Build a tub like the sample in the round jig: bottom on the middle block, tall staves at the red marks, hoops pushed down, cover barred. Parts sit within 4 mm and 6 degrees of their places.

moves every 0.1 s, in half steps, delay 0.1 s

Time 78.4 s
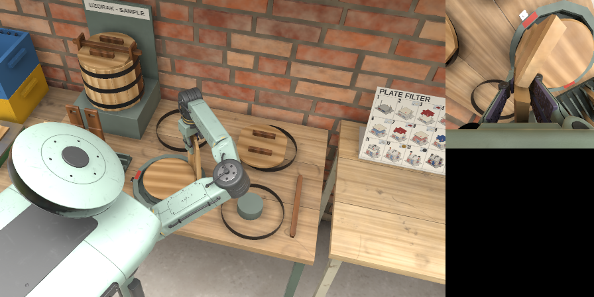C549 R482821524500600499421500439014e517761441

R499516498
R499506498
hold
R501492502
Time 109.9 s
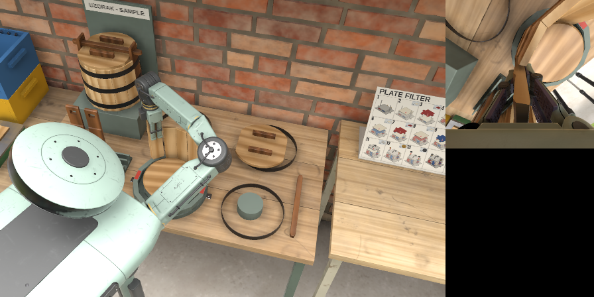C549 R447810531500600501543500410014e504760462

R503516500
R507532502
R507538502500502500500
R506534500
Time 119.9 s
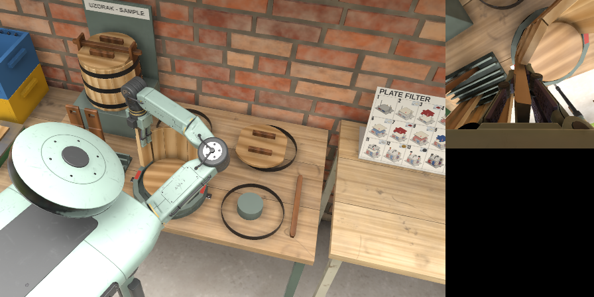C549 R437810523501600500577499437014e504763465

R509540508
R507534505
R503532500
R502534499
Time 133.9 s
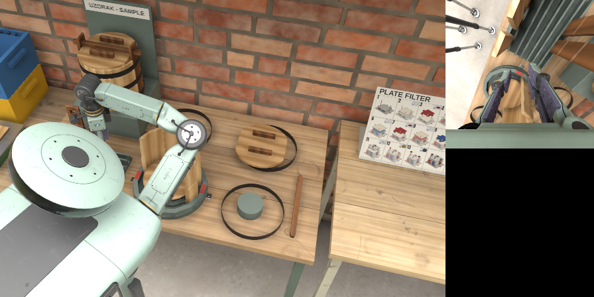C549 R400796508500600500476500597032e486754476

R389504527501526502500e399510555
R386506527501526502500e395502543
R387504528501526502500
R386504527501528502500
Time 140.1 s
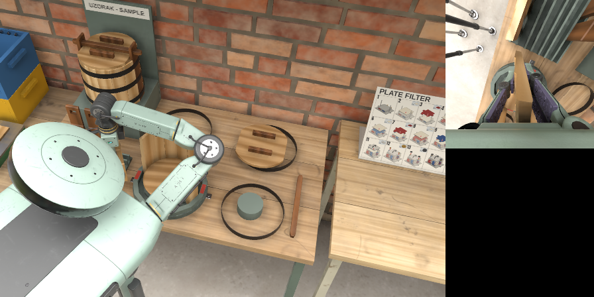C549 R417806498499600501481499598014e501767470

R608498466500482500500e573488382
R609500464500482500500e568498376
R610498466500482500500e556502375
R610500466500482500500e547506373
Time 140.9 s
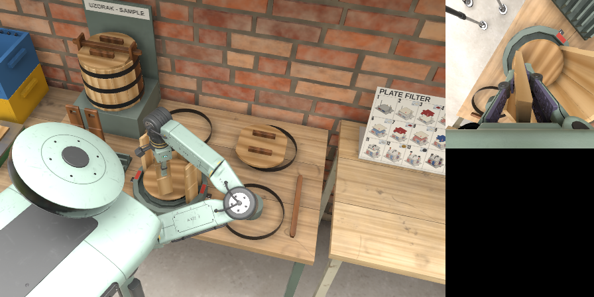C549 R461806483498600502459497591014e524768421

R545506485e504506452
R522514492
R509520498
R500516500
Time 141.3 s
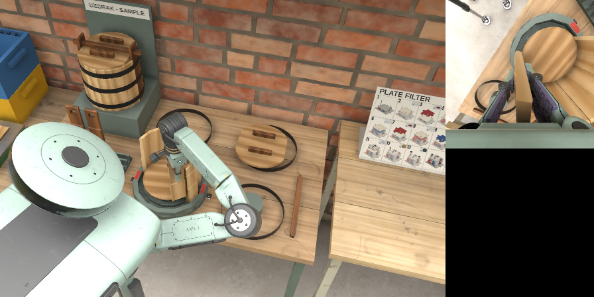C549 R471808480498600502457498590014e525769409

hold
hold
hold
R505516503
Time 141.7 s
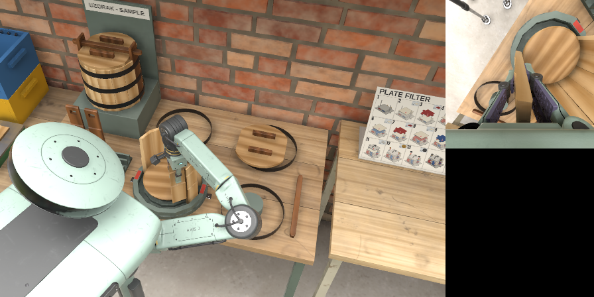C549 R471810480499600501457498590014e525770409

R510532505498500501500
R510538505
R505534503
R501532502
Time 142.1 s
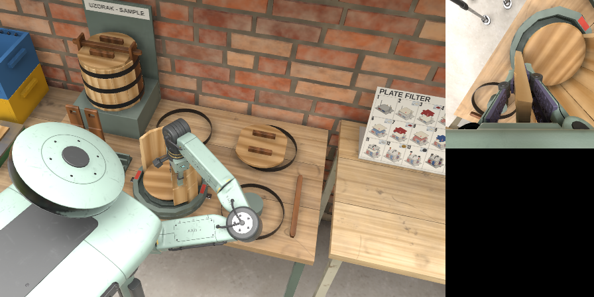C549 R472816481498600501457499590014e526773409

R500532500
R500530500501502502500
R500526500501502502515
R499516498
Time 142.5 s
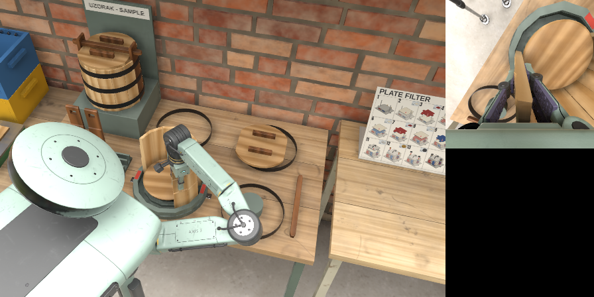C549 R473822481498600501458498591014e527777409

hold
hold
hold
hold
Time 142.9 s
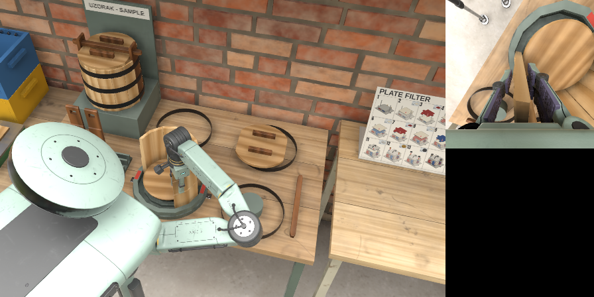C549 R472824481498600501458498591029e527778408

R500494500
R501456502
R501414502
R500386500
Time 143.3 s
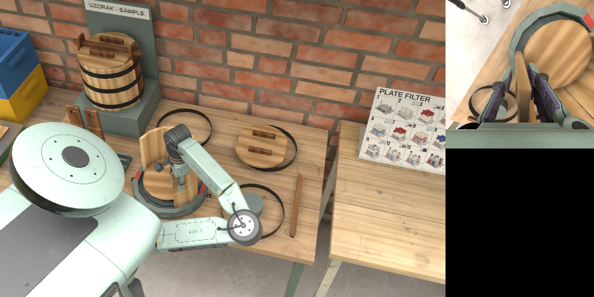C549 R473818481497600501458498591029e527776409

R500384500
R500396500
R496418501499500498503
R476456502499502498500e485460516
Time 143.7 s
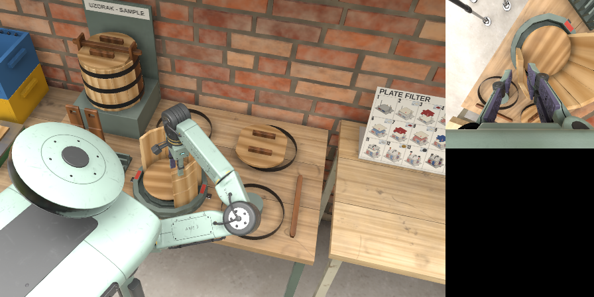C549 R473796481498600502458497591029e524766410

R451486508498506501500e484462524
R421506512498516501500
R401508516500524500500
R394508517500528500500e474468580
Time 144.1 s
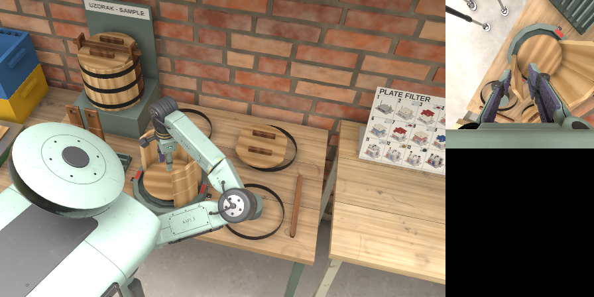C549 R461793483498600501465498594032e521757415

R392508516500528500500e479498608
R394510517500528500500e475510621
R389510518500526500500e462504622
R391508517501526502500e451508621
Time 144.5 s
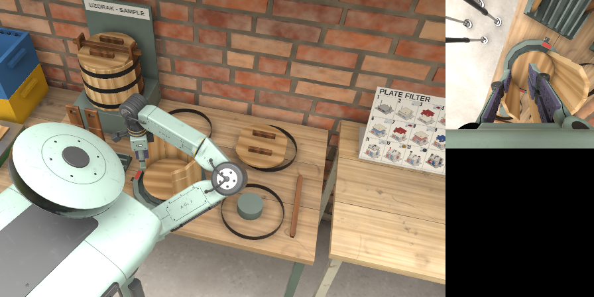C549 R439795486499600501484499599032e515753435

R391508517501528502500e442504613
R391508517498528501500e431504610
R388508517498528501500e421504605
R391508517500528500500e416506596
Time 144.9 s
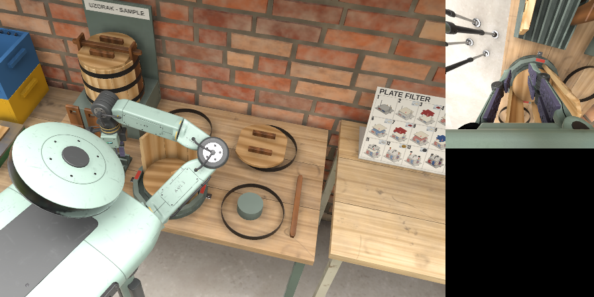C549 R416797490500600500503500600032e503753459

R398508516500528500500e417514587
R417506513501522502500e428508564
R435506511501516502500
R466502506501510502500
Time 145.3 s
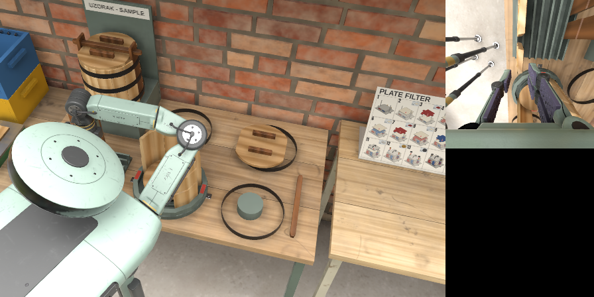C549 R397798493500600500520500598032e486755477

R486500502
hold
hold
R494520502498502501500e497526515
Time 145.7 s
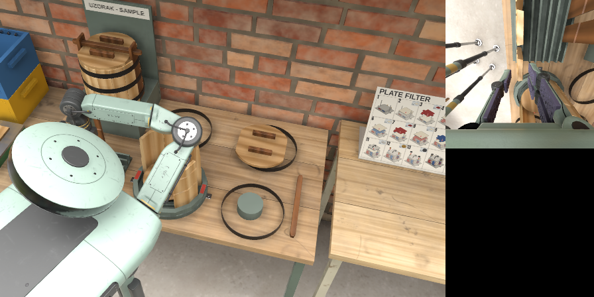C549 R394798493500600500523500597032e482753479

R487542503498504501500e493548529
R490570503e496554530
R496582501e506544519
R499590498e509540513
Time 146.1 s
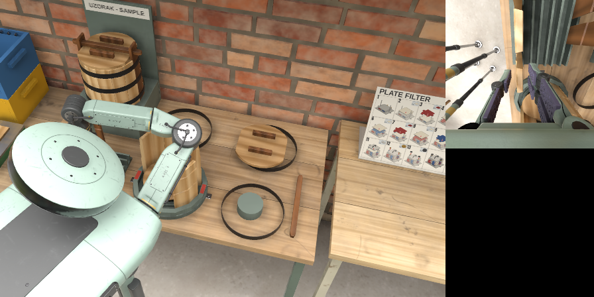C549 R392809494499600499525501597032e481761483

R499584498e508536509
R500568500e507530508
R502542499e504520505
R502520499
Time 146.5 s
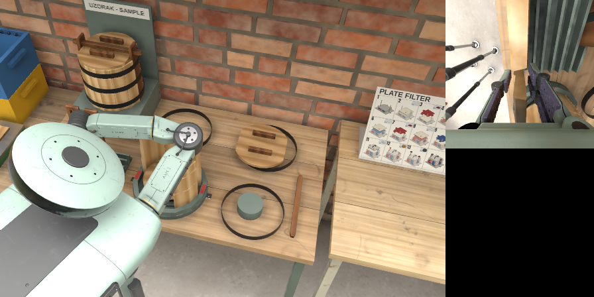C549 R392824494499600499525501597032e482768485

hold
hold
R500500500500500500467
hold
hold
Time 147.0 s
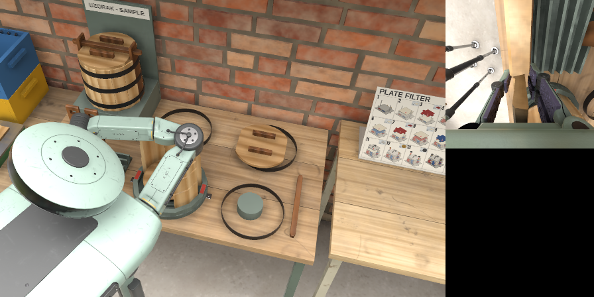C549 R392826494499600500525501597032e483770486

hold
hold
hold
hold
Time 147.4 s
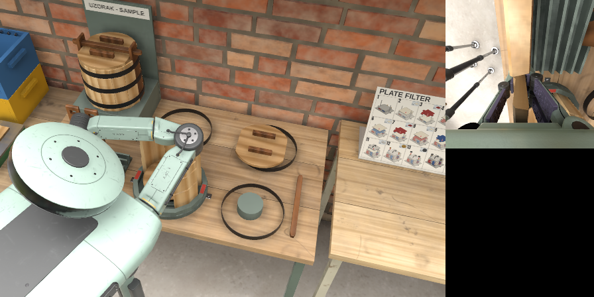C549 R392826494499600499525501597015e483770486

hold
R500496500
R500484500
R500466500
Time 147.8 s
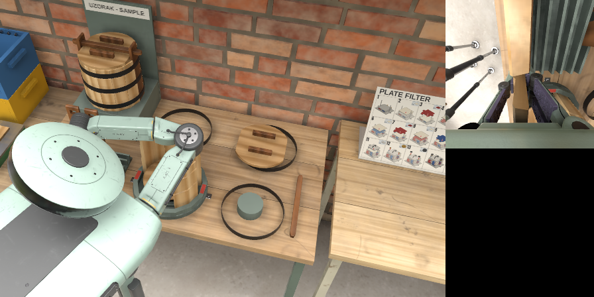C549 R392825494499600499525501597014e483770486

R500450500
R500440500
R498444501
R500458500
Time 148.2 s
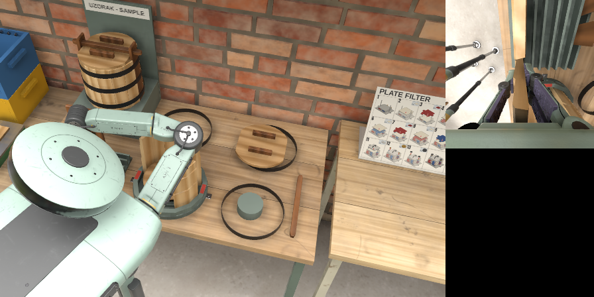C549 R392815494499600500525501597014e482765484

R500476500
hold
hold
hold
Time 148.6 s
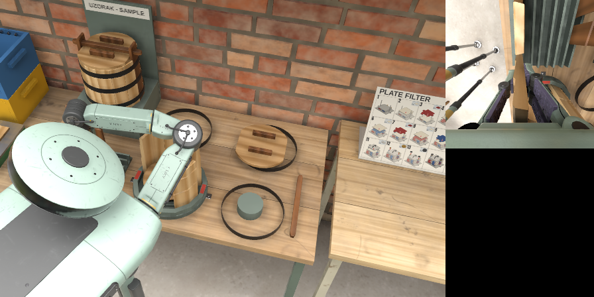C549 R392811494499600500525501597014e482763484

hold
R525496495500498500500
R553490489500494500500
R584486481500490500500
R601484477500488500500
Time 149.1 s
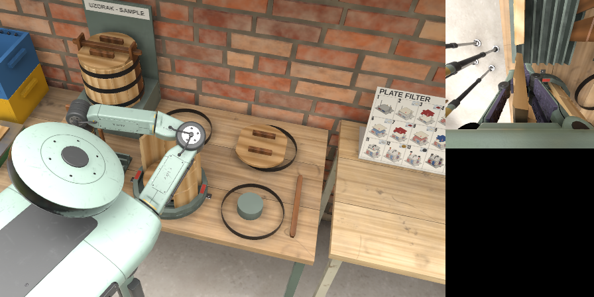C549 R397810493499600500523500597014e486764481

R608484476500486500500
R613486475499486498500e588510412
R614488473497486497500e584490392
R614492473499486496500e576490385
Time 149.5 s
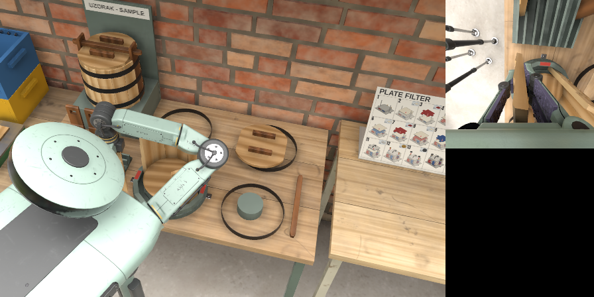C549 R418807488498600500514500599014e504768467

R613496475499486496500e567498382
R613500475497486497500e557490370
R600502475497490497500e541488378
R590502476499492498500e529490386
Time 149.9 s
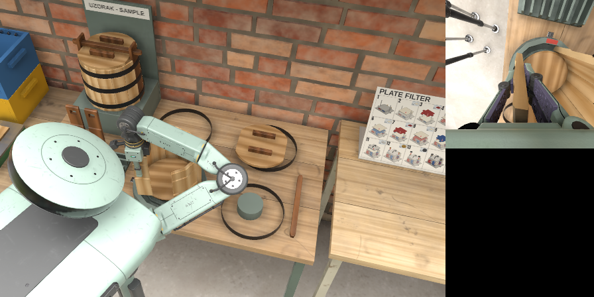C549 R441806482500600500505500600014e519767442

R567504480499496498500e517490409
R549506484e509494434
R523514490
R509520498
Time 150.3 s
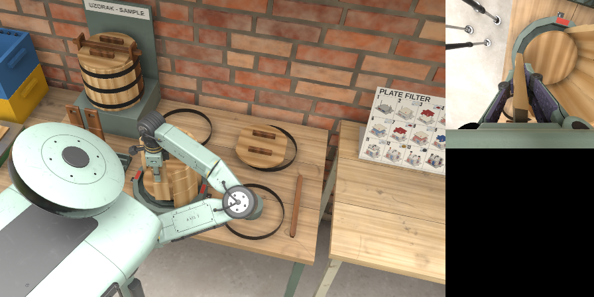C549 R456807478500600499501501600014e523766422

R500516500
R500506500
R500500500
hold
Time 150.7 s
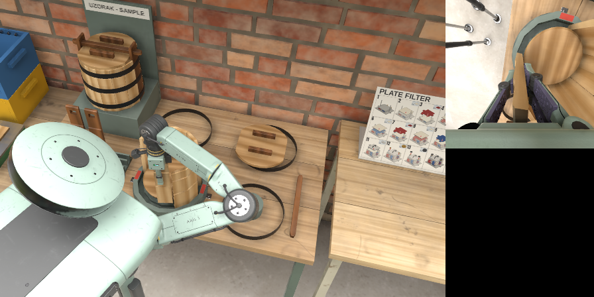C549 R457810478501600499501501600014e524767421

hold
R504516502501500502500
R507532502
R507540502500500503500
R505534503
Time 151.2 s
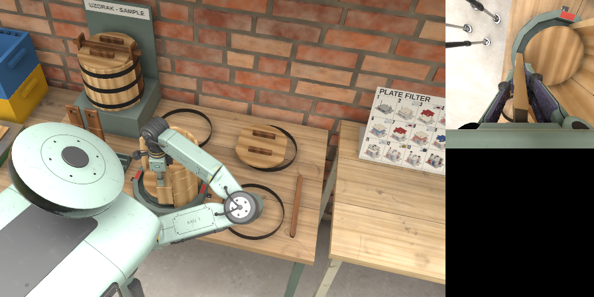C549 R458813478500600499501501600014e525769420

R503532500501500502500
R501532502
R500532500
R500528500500500500515
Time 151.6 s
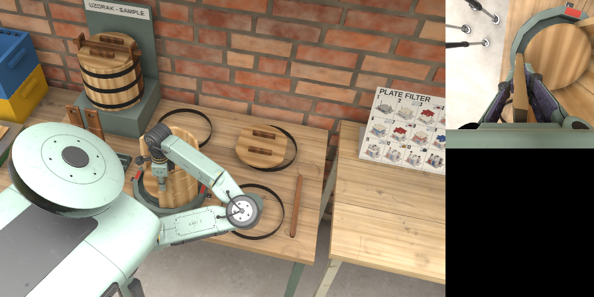C549 R458820478499600500501500600014e526774419

R500516500
hold
R500500500
hold
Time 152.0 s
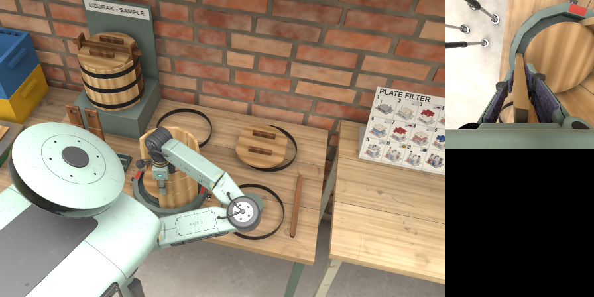C549 R458824478499600500501500600025e526776419

hold
R500492500
R500456500
R500416500
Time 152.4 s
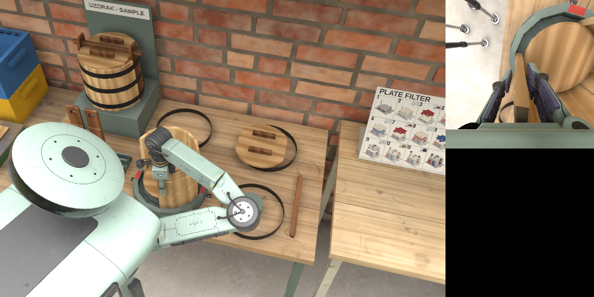C549 R459823478499600500501500600029e526775419

R500388500
R500384500
R500398500
R496418501499500498503
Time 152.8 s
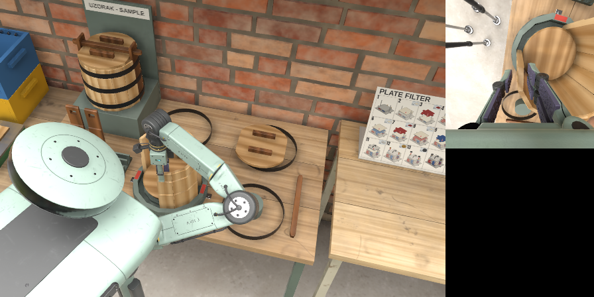C549 R459801478499600500501500600029e524766419

R473456505
R445486513500502500500
R416506519498506501500
R397508525498508501500e459458585
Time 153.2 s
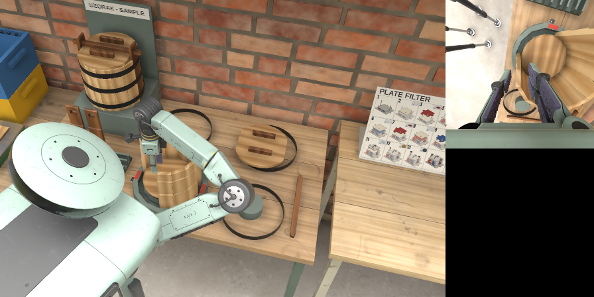C549 R451793480499600500502500600032e520758424

R387508525500510500500e452472607
R383508526500510500500e446494628
R384510528501510502500e439512634
R387510528501508502500e429516629
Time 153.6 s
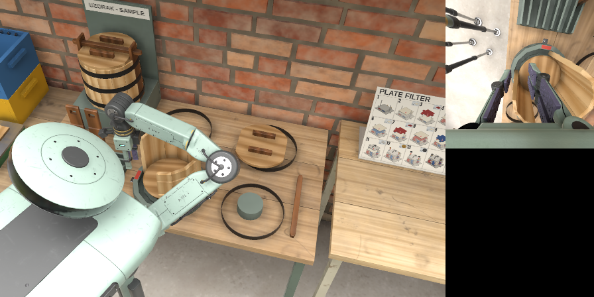C549 R429795485500600499509501600032e510752445

R386508527501508502500e418508613
R383508526503508500500e408504602
R383508526503510500500e402504592
R384510528501510502500e398514587
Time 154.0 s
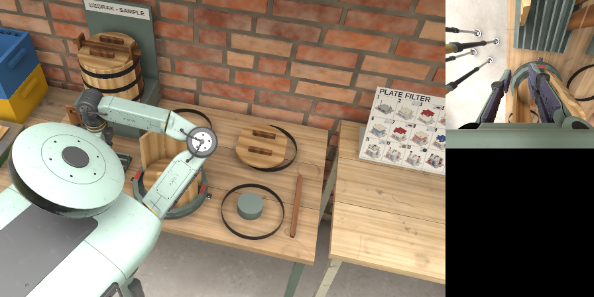C549 R405796491500600500515500599032e494753469

R387510528501510502500e396516576
R389510527501508502500e396508560
R405508521501508502500e412496539
R429506516
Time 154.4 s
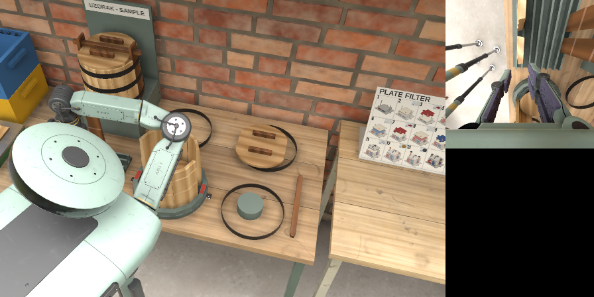C549 R382798496501600500521500598032e473755484

R464502510501504502500
R484500506
hold
hold
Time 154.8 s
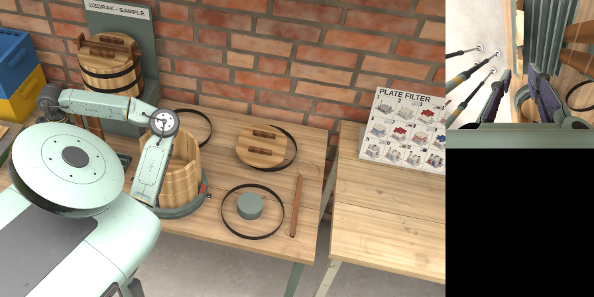C549 R375799498500600500523500597032e464754488

hold
R500522503
R498544504
R500570503
R501584502
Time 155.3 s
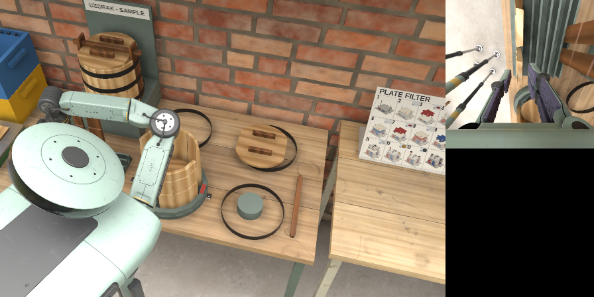C549 R375803498500600500523500597032e464756488

R500592500
R500584500
R500566500501502502500
R500540500
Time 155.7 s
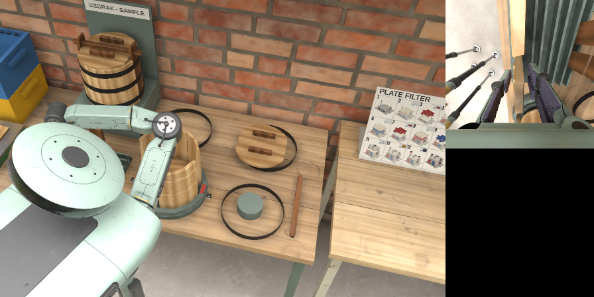C549 R375820498500600500523500597032e465763491

R500520500
hold
hold
R500500500500500500467
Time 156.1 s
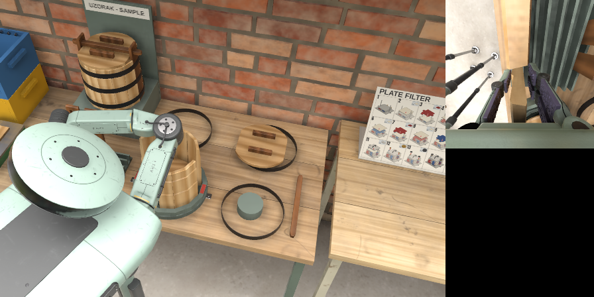C549 R375826498500600500524500597032e466765492

hold
hold
hold
hold
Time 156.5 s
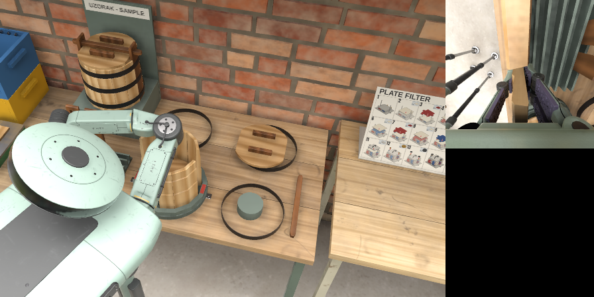C549 R375826498500600500524500597015e466765492

hold
hold
hold
R500496500
R500482500
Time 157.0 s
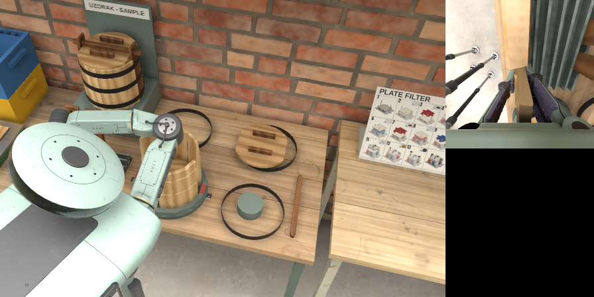C549 R375826498500600500524500597014e466765492

R500466500
R500450500
R500440500
R500444500
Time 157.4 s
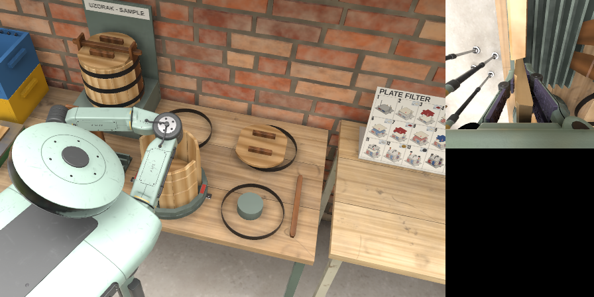C549 R375820498500600500524500597014e466762491

R500458500
R500476500
hold
hold
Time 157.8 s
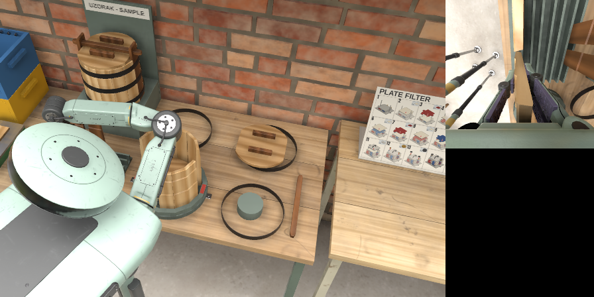C549 R375811498500600500524500597014e465759489

hold
R523498493500502500500
R548494488500504500500
R577490482500506500500
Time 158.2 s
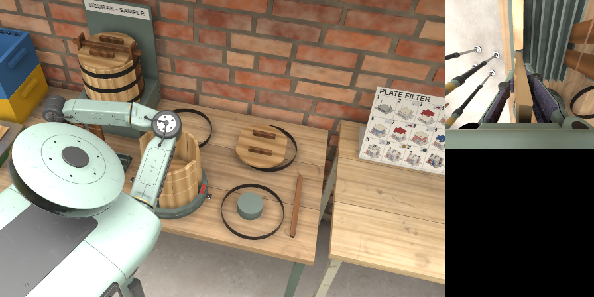C549 R377811498500600500525500597014e466758489

R594490477499508498500e587508463
R604490474499510498500
R601490474499510498500
R606490473499510498500
